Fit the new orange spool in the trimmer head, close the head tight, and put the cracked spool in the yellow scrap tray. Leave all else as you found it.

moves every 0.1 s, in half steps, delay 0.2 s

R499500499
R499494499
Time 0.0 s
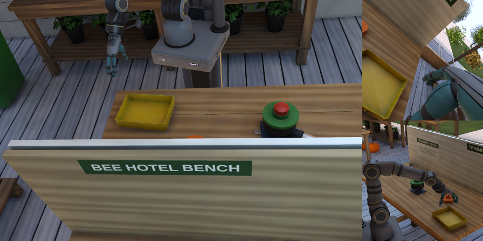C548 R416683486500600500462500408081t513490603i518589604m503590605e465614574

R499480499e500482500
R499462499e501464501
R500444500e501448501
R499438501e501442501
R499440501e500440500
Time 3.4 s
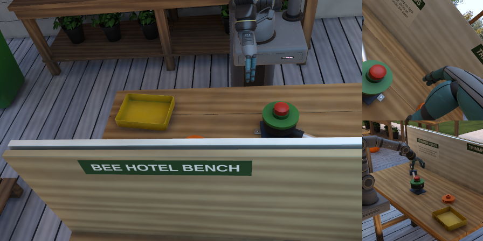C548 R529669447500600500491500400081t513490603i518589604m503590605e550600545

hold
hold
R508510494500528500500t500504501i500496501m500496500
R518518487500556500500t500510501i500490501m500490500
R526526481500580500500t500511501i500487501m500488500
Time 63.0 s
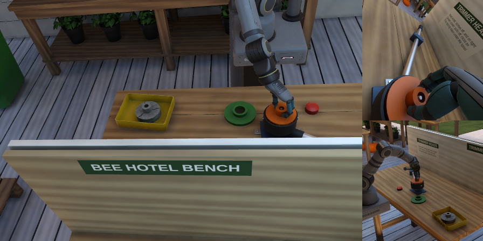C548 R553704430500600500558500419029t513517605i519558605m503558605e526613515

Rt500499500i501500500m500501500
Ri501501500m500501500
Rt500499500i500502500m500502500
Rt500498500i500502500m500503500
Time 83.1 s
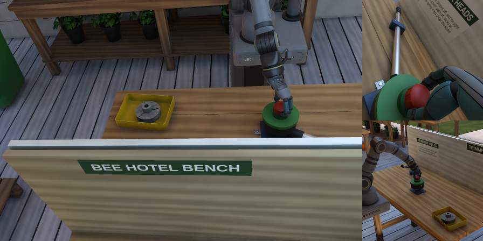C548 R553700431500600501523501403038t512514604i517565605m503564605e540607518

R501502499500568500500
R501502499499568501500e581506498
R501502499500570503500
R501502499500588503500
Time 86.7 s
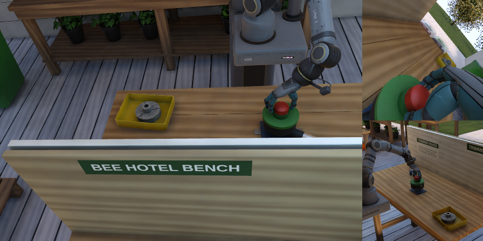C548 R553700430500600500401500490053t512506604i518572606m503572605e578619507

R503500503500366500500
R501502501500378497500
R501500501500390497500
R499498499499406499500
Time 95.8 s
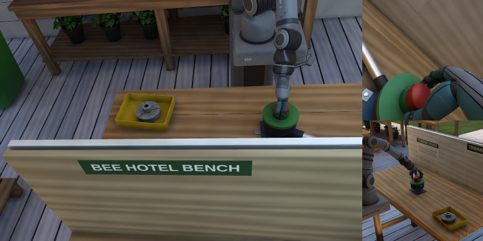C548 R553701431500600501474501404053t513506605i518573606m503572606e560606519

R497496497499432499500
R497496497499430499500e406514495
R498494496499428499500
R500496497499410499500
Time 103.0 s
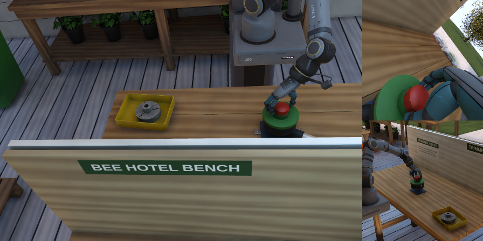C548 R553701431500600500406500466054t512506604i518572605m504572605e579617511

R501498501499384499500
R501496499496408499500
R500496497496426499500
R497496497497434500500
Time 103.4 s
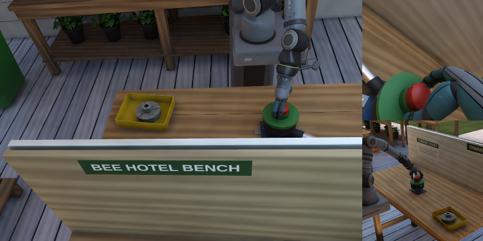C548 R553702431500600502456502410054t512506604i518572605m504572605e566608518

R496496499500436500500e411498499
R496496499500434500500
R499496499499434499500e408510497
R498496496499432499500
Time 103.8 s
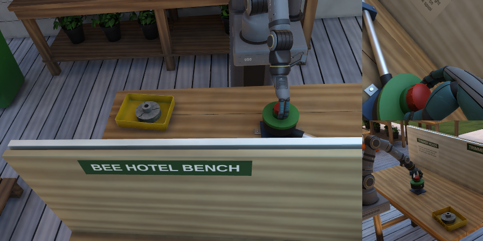C548 R553702431499600501494501400054t512506604i518572605m504572605e552606519

R500496497499428499500
R500496497500406497500e393540483
R500494497500380497500
R498494496498360496500
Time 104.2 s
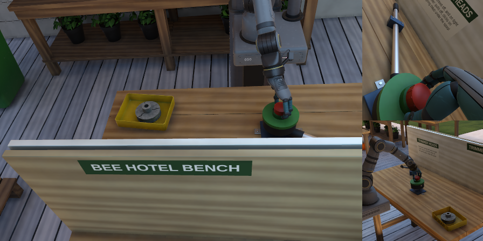C548 R553702431499600501529501404054t512506604i518572605m504572605e538608518

R497496497497350497500
R496498499497346497500
R494500500499346499500
R496502502501346499500
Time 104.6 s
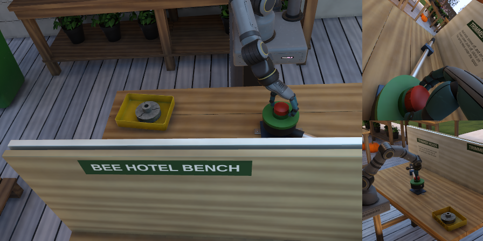C548 R554701431499600501582501443054t512506604i518572605m504572605e522618512

R496502502501346499500
R496502502501346501500
R497502503501350501500t500504501i500498500m500497500
R500500503501374501500t500506501i500496500m500495500
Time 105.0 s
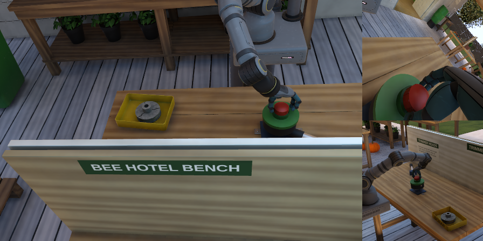C548 R553701430500600499597500523054t512506604i518572605m504572605e520634497

R500500503501402501500i500496500m500495500
R501498501501438501500t500504500i500495500m500495500
R501498501501466501500t500503500i500495500m500495500
Rt500499500i500495500m500495500
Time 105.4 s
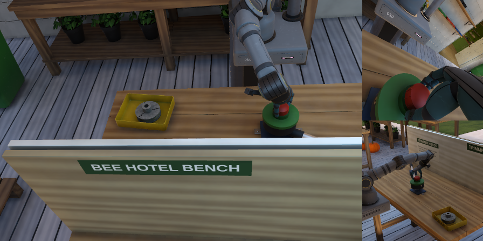C548 R553701431501600499559500581045t513511605i518569605m504568605e532647485

R499498501501498501500t500506499m500498499
R499500501499518501500t501523495i500487497m500494498
R497500500499542501500t503537488i499478494m500490497
R499498501499580501500t504539486i499475493m500488497
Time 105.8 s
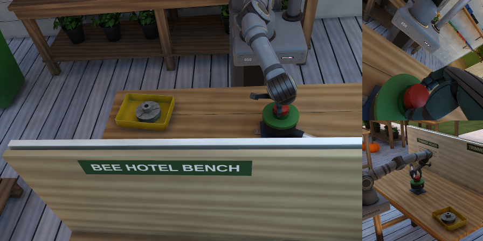C548 R553701431501600500546499589041t513511605i518566606m503564605e536649483

R500498500500614500500t506540485i499473492m501485496
R500498500501638499500
R499498501501650499500t506539484
R499498501501654499500
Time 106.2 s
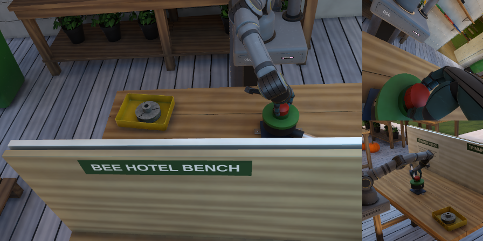C548 R553701431499600499572501569037t511514604i518565605m503564605e529644488

R499498501500656500500
R500498503499656499500
R500498503499656499500
R500500503500656500500
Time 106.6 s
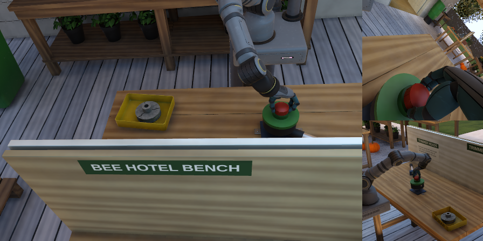C548 R553701430499600500600501496037t512514605i519564605m504563605e518629502

R500502503500652500500
R500500503500630500500
R499500501497604500500t508540484m500486496
R499500501497582500500
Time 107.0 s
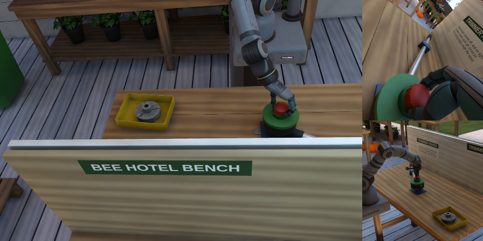C548 R553701431499600501565501424037t510514604i519563605m504563605e527613515

R499500501500572500500
R501500501500566500500e595486506
R501500501500564500500
R501500501500564500500e591498505
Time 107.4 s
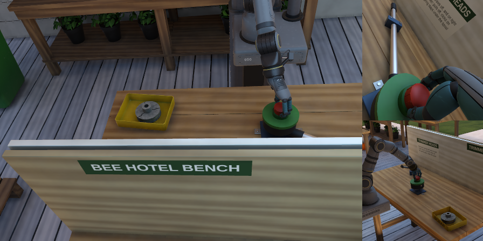C548 R553701431500600500518500402037t512514604i519564605m504563605e543607518

R503500500500562500500t508540484i498473491
R503500500501562501500e581508501
R503500500501576501500
R501500499500602503500e596528488
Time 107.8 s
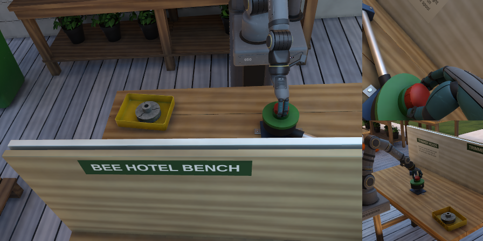C548 R553701431501600500484500401037t512514604i519564605m504563605e556606519

R501500499500628503500
R501498499500644506500
R501498499500652506500
R503498497500654503500
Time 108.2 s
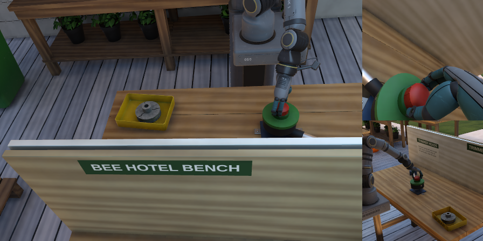C548 R553701431502600501440501420037t513514604i519564605m504563605e570609517

R503498497500654503500
R503498497500656500500
R501500499501656501500
R501500499501656499500
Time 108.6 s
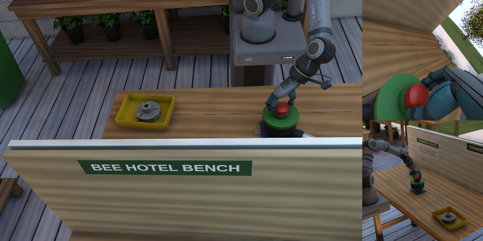C548 R553701431500600500401500489037t512514604i519564605m504563605e581621508

R500500500503642500500
R501500501503618500500t516540484m499484495
R503500503501584499500
R504498504501550499500t523540483m498482494
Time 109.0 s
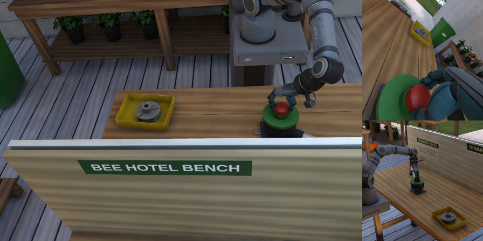C548 R553701430500600499424500565036t503515603i520563605m505565605e578637492

hold
R506498505501512499500
R506498505
Rt520540482i494475491
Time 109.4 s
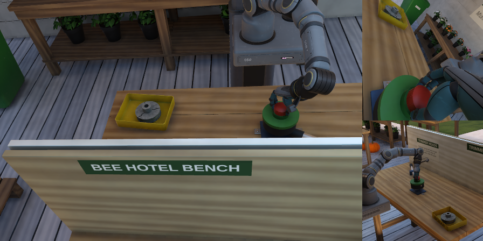C548 R552701430499600500451499587036t506515604i522561605m503565605e572644486

hold
Rt513524494i496485496m500490497
Rt498503500i501498500m501499500
Rt497500499i502500500m501501500
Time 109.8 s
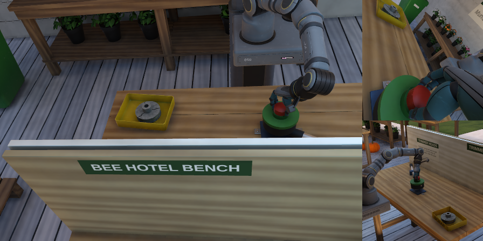C548 R552701430499600500452500588037t509514604i520562605m502565605e572644486

Rt497500499i501501500m500502500
Rt498499499i500501500m500502500
Rt499498500i500501500m500503500
Rt502492500i498506500m500507500
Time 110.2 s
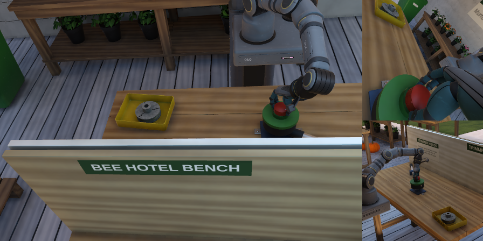C548 R553701431500600500453500588041t507512604i523565606m503567605e572644486

Rt504491500i496511499m500510500
Rt505495501m500506500
Ri497503500m500501500
R497492500t502496501i498503501m500504500
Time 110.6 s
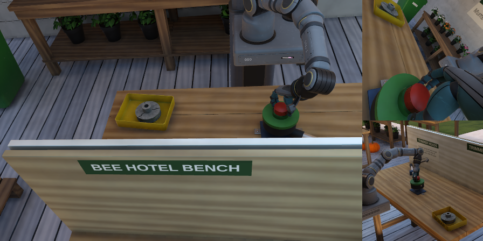C548 R553701431500600501453499588054t508506604i521571606m503574605e572644486

R497474500t501491500i499508500m500509500
R499456504499492499500t501490500i500509500m501510500
R498442511499474499500m501505500
R499436521500454500500i500503500
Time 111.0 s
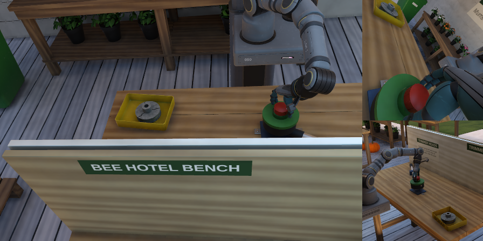C548 R553700431500600501453499588067t512500605i518579606m503580606e572644486

R499436534500434500500
R500438544500420500500
R499442551500414500500
R498444555501412501500
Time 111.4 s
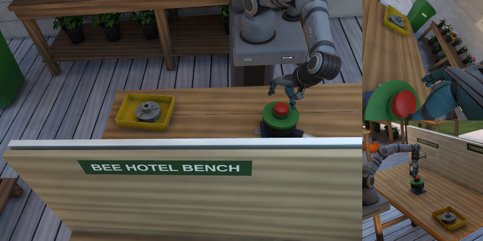C548 R553691433500600500437500578080t513493604i518586605m504585606e576634492

R498446555501412501500
R497452554501414501500
R498464550501422501500
R497478541503440500500
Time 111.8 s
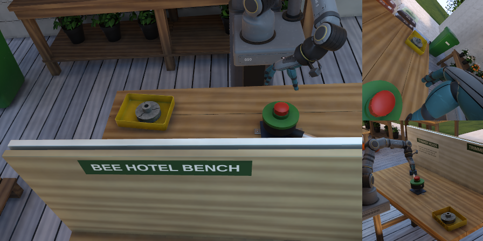C548 R553682441500600500409500541079t513493604i518586605m504585606e579618509

R498490526503462500500
hold
R500500503500494500500
R500500500
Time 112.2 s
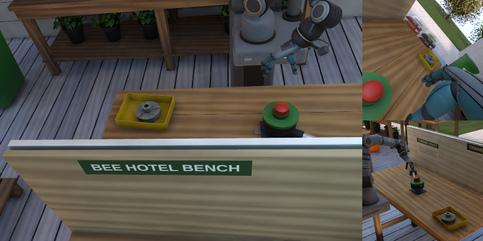C548 R553677448500600500400500506079t513493604i518586605m504585606e572607524

hold
hold
hold
hold
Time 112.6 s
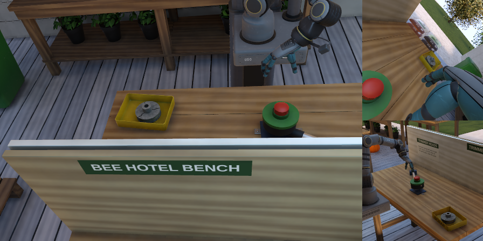C548 R553677448500600500400500504079t513493604i518586605m504585606e571607525

hold
hold
hold
hold
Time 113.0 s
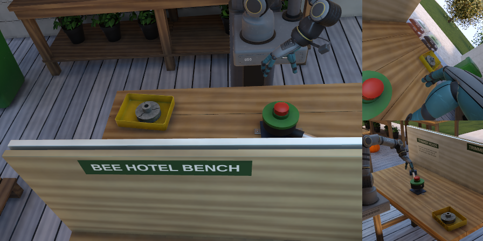C548 R553677448500600500400500504079t513493604i518586605m504585606e572607525

hold
hold
hold
hold
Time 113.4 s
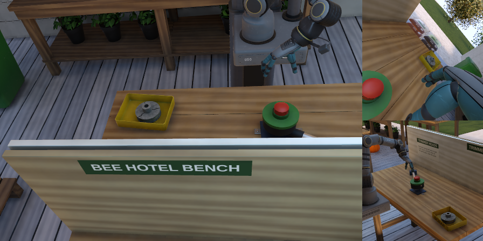C548 R553677448500600500400500504079t513493604i518586605m504585606e572607525

done
